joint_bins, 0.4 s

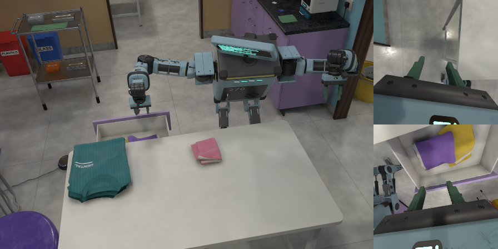R joints 88 104 -45 101 98 -115 -5, 288 -612 920, -31 -3 -95, 9 -100 0, 53. L joints 124 78 -49 123 99 -108 40, 424 384 1028, 37 -3 -93, -9 -100 0, 55. Torso joints 287. Base. Camera 1879 -402 2172, -76 2 -65, 6 100 -5

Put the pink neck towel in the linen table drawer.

96 127 164 150 139 150 159 122 128 128 128 128 128 128 128 127 128 128 128 128
